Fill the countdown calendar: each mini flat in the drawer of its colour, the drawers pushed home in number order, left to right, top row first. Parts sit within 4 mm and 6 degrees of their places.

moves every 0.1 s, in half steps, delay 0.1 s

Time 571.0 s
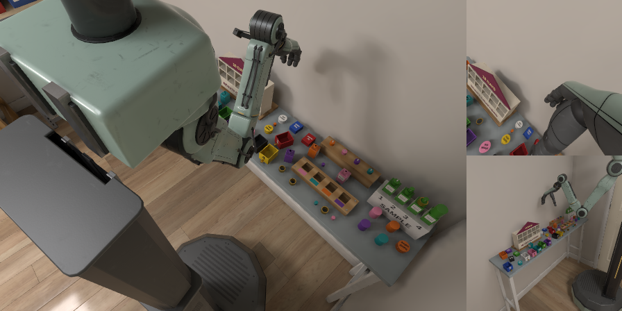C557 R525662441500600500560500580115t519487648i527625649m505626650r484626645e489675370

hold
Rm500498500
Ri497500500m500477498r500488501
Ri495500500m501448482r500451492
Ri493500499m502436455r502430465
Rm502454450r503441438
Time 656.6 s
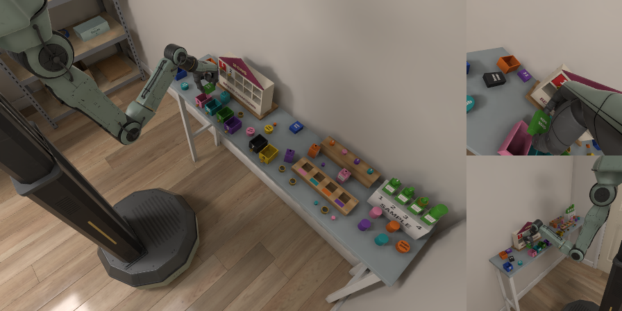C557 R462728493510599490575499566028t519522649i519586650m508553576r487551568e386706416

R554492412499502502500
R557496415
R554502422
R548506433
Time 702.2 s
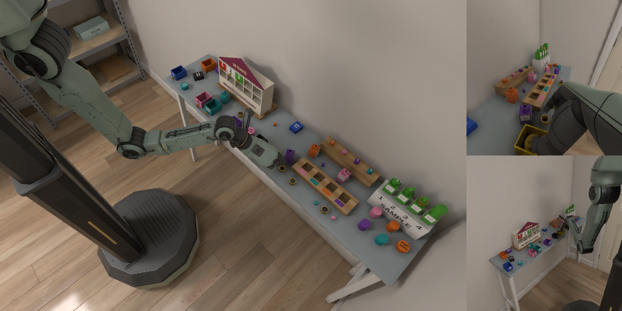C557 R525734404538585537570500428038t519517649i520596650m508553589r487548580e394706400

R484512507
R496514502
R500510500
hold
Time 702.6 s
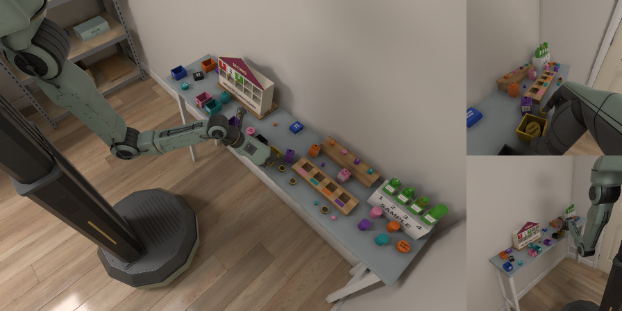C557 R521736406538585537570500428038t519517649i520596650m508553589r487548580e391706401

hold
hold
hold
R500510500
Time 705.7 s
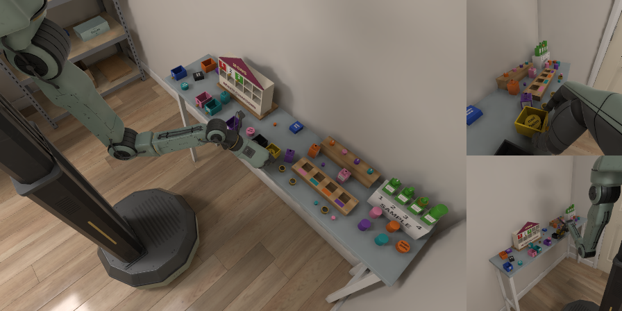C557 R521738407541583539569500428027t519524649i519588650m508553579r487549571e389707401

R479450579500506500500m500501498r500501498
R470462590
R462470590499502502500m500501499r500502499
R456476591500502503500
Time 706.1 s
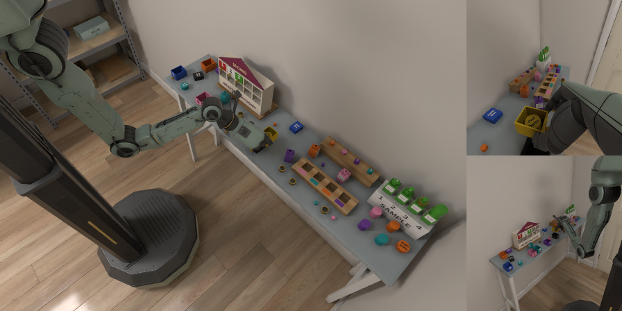C557 R517727422542583537566500425027t519524649i519588650m508554576r487550569e389707404

R453478591
R452478590
R450476589499500502500
R449474587
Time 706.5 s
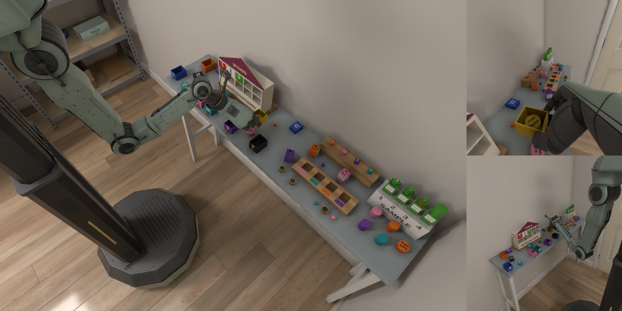C557 R505721444542583536565500424027t519524649i519588650m508554576r487552568e387707408

R448474585502500501500
R451474579
R454476568
R466480557
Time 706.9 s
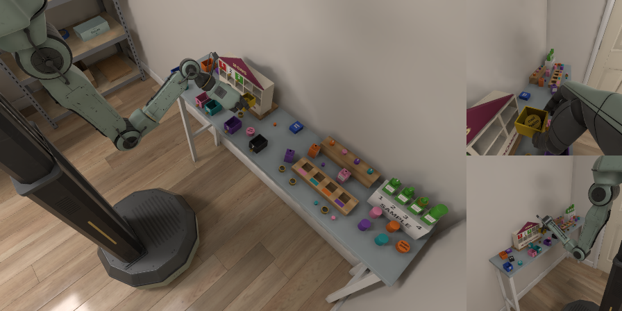C557 R495716460543583536564500423027t519524649i519588650m508554576r487552568e387706412

R476484548
R490492534
R501496521
hold
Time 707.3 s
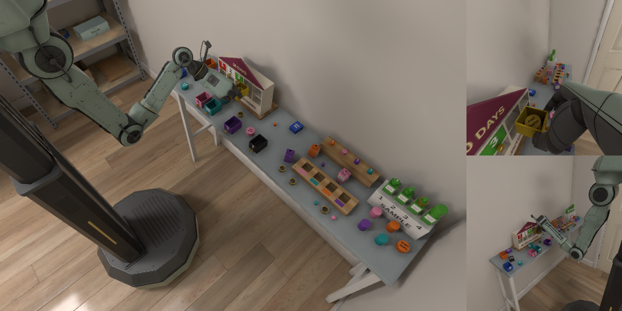C557 R490713470542583536564500424027t519524649i519588650m508554576r487552568e388705416

hold
hold
R500500500
hold
hold
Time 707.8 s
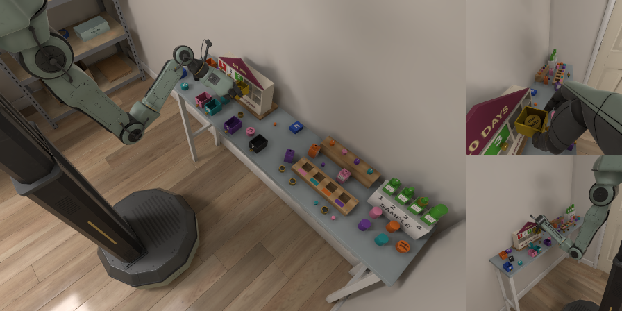C557 R490712472542583536565500424027t519524649i519588650m508554576r487552568e389705417

hold
R505500504501500498500
R509502508
R514502509500500497500
R515502510
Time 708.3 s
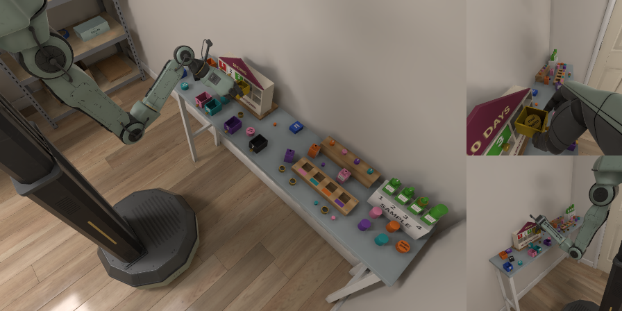C557 R491713472542583537565500424027t519524649i519588650m508554576r487552568e390705418

R512500510
R509498508
hold
hold
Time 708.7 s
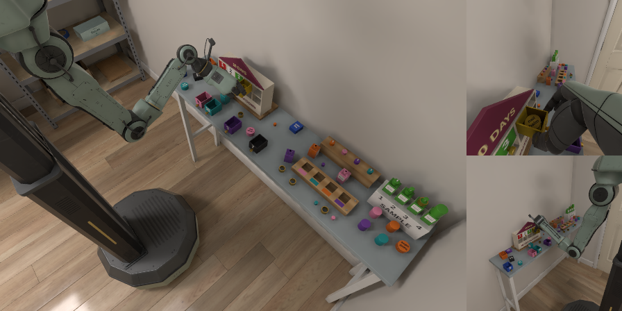C557 R494713475543583536565500424027t519524649i519588650m508554576r487552568e392704420

hold
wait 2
R508498506
R515498513
R522498521
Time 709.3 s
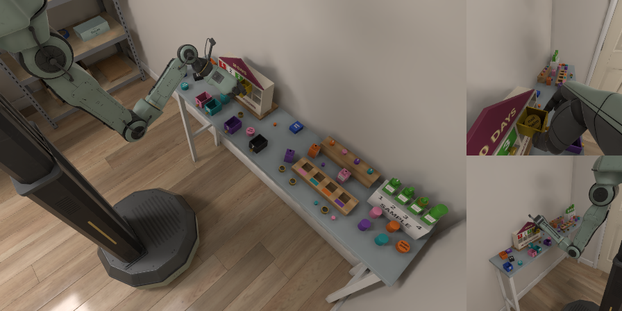C557 R495713475543583536565500424027t519524649i519588650m508554576r487552568e392704420

R523498522
R519498515
R511498509
R505498504502500501500
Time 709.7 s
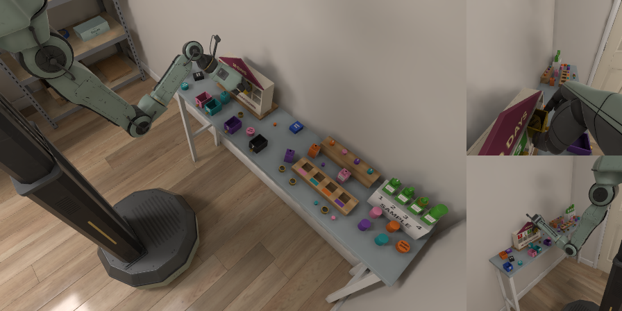C557 R499713479543583536565500424027t519524649i519588650m508554576r487552568e396702424

hold
hold
R502500501t501511498i502489498
Rt500504500i500496500
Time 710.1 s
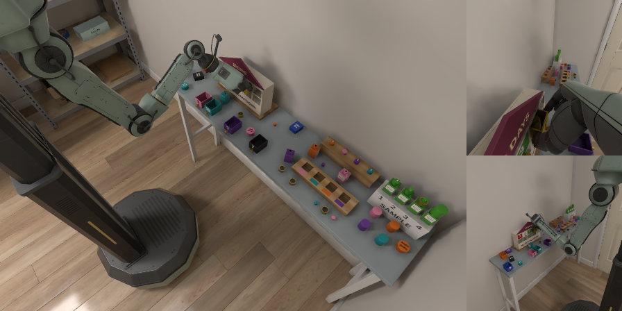C557 R500712480543583537565500424027t519524649i519588650m508554576r487552568e397702425

Rt500499500i500501500
hold
Rt500499500i500501500
hold
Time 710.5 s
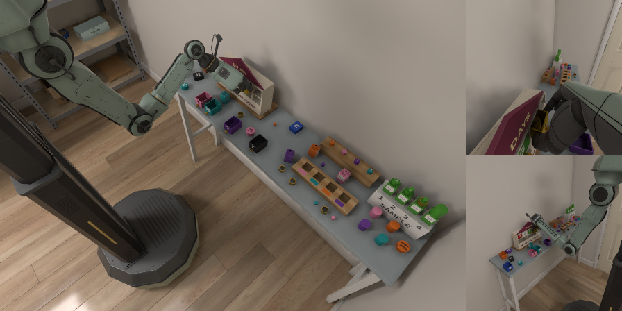C557 R500712480543583537565500424030t519522649i519589650m508554576r487552568e397702425

R492498494t500497500i500503500
R482498488t500494500i500506500m500499504r500499503
R469498487499498502500m500500507r500499506
R458496494499494502500m500500507r500499506
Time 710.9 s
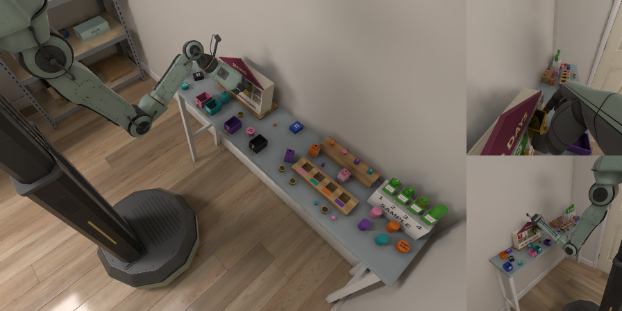C557 R498712479543583537565500424034t519520649i519593650m508554577r487551568e396703423

R460496511499490502500m500500507r500499506
R467500525497488503500m500499506r500498505
R478502526497490503500m500499505r500498505
R488504524497494503500t500501500
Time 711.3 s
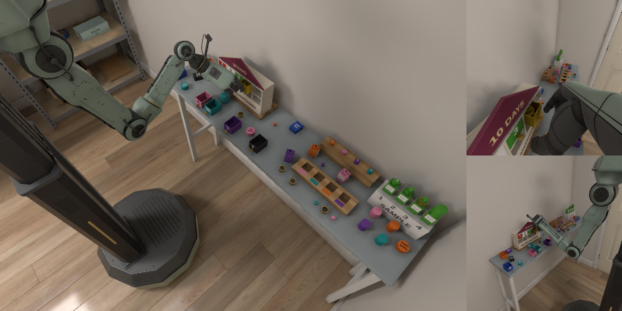C557 R490712480539584538570500428039t519516649i519596650m508553586r487550577e391704421

R500502518499496502500
R511500515
R514500511
R514500511
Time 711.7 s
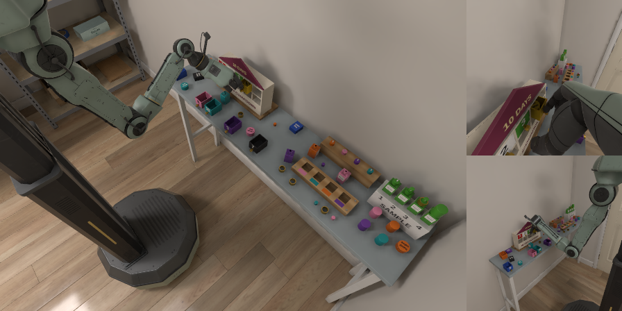C557 R489712485537585538572500431038t519517649i519596650m508553589r487548580e392703423

R514502511
R512500510
R512500510
R511500509
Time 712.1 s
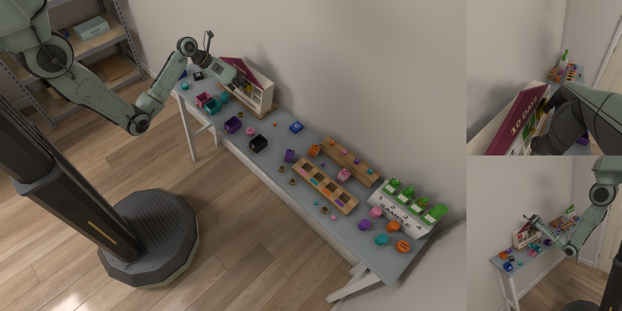C557 R492712487537585538572500431038t519517649i519596650m508553589r487548580e395702425

R508500506
R505500504
hold
R502500501
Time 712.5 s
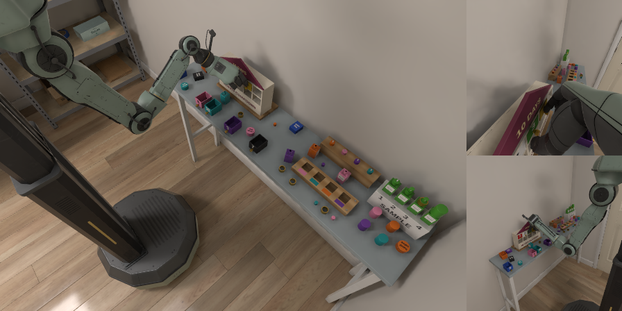C557 R494712489537585538572500431038t519517649i519596650m508553589r487548580e396702427

hold
hold
R492496494t500501500i500498500
R487494481t501500500i500499500
R492500460499502502500t501505499i501495499r500500499
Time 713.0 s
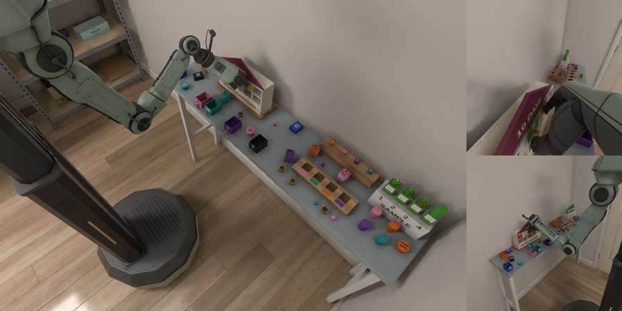C557 R493712488537585539572500431037t519517649i519595650m508553589r487548580e395702426

R506508440499504502500t500501500i500498500r500500501
R532520430499506502500r500500501
R555530424497506500500t500505500i501494500m500500499r500500499
R565532424497506500500t500501500i500499500m500500501r500500499
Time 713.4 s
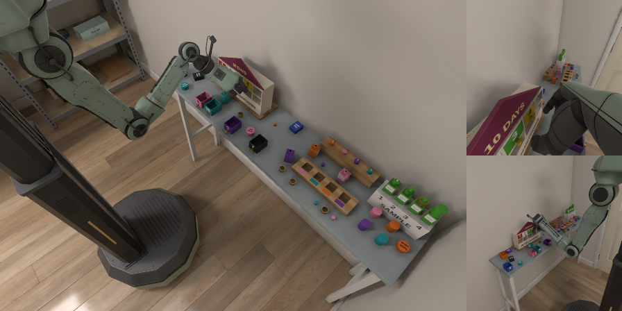C557 R496714477537585537570501429035t519518649i519593650m508553589r487548580e394704421

R568532427497506500500t500503500i500497500
R573530430500508500500t500499500i499502500r500500501
R578528434500508500500
R584528445498506499500
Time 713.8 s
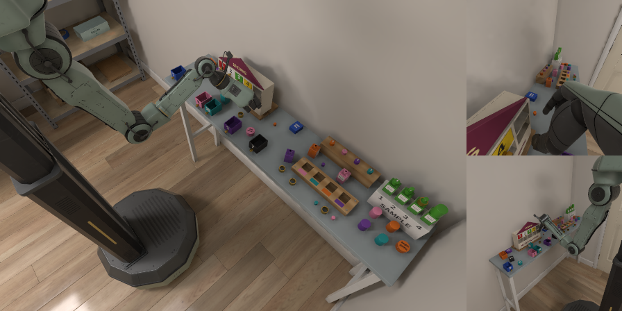C557 R511721460538586534567500426030t519521649i520590650m508552590r487548579e398703417

R591526456498506499500
R596524465
R598522472498504499500
R594520477498506499500
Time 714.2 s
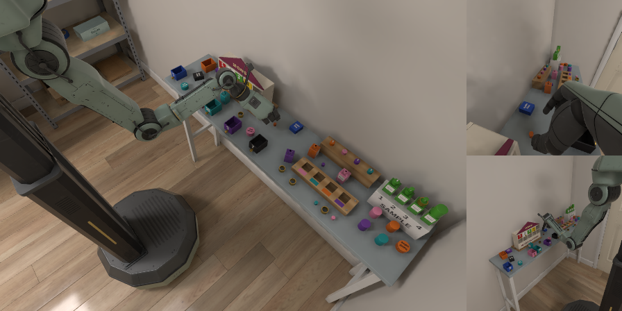C557 R530727450539586533564500423032t519521649i519591650m508553590r487548580e409699417

R586520483500506500500
R568524486
R549526491
R528522497498502499500
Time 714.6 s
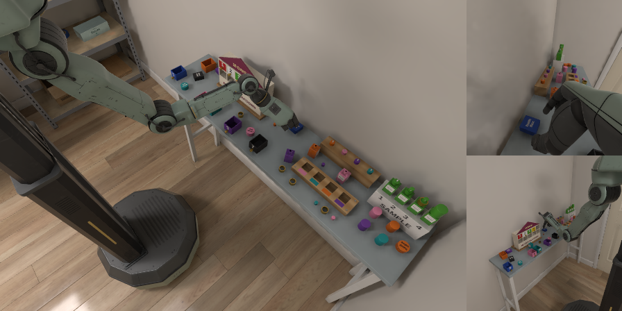C557 R550733445539587531562501421032t519521649i519591650m508553590r487548580e426691419

R512514502
R503508503
hold
hold
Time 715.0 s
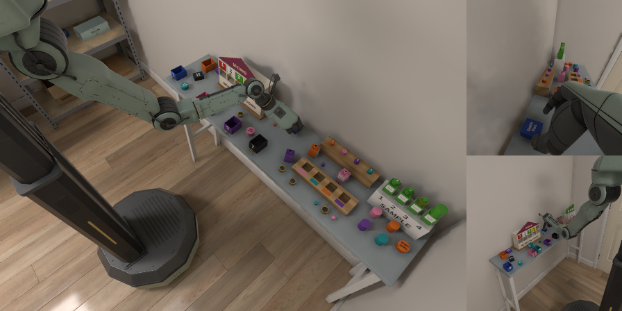C557 R553736445540587531561500421032t519521649i519591650m508553590r487548580e427689420

R500500500
hold
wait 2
R506504505
R512510510
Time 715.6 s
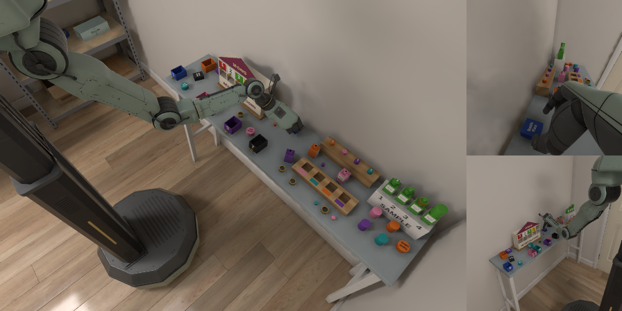C557 R553736445540587531561500421032t519521649i519591650m508553590r487548580e427689420

R517522517
R520532519
R515532513
R506530505
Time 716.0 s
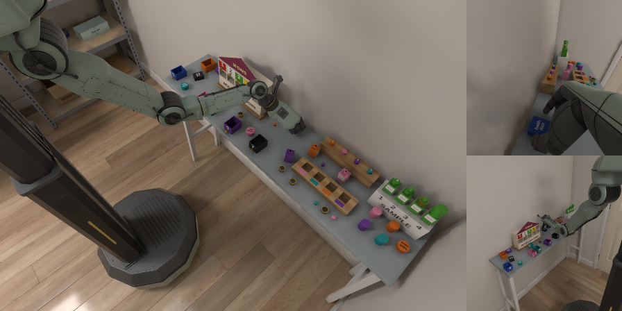C557 R557742449540587531561500421032t520521649i519591650m508553590r487548580e432686422

R500522500
R498512499
hold
R500502500
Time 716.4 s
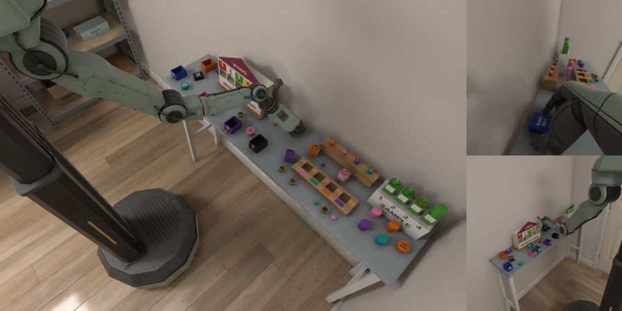C557 R557746449540586531561500421032t519521649i519591650m508553590r487548580e433684423

hold
hold
Rt500502500i500498500
Rt500505500i500495500
Rt500505500i500495500
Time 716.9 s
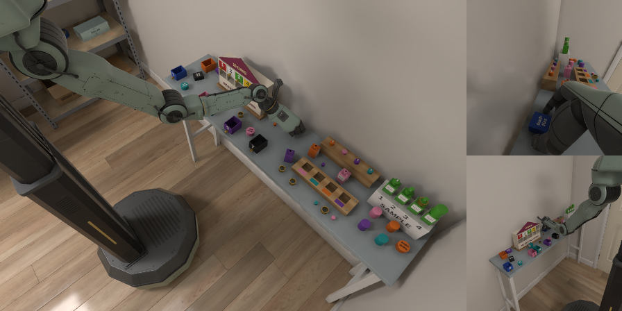C557 R557746449540587531561500421031t520521649i519590650m508552590r487548580e433684423

Rt500505500i501495500
Rt500504500i501495500
Rt500504500i501495500
Rt500504500i500495500
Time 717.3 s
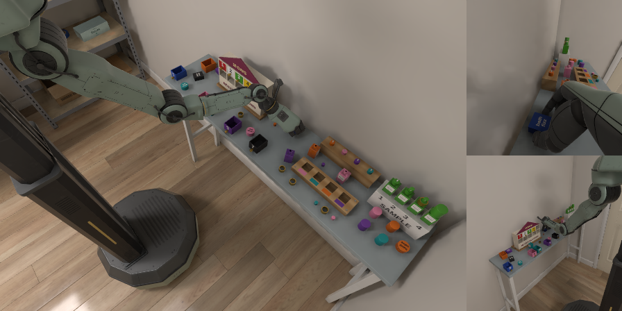C557 R557746449540587531561500421022t520527649i520584650m508552590r487548580e433684423

Rt500501500i500498500
Rt500505499i500495499m500500498r500500498
Rt500509498i501491498m500499496r500500496
R500498500t500510498i501490498
R500488500t501511498i502489498m500500496r500500496
R494478501m500500496r500500497
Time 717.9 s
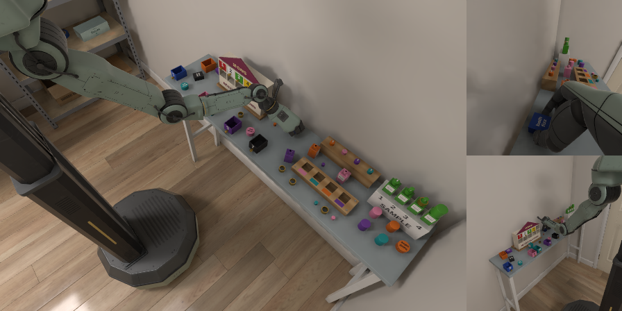C557 R557746449540587531561500421019t519529649i520582650m508552587r487548576e433684423

R473470504m500500496r500500497
R449468505m500500496r500500497
R427472507
R410478511m500500496r500501497
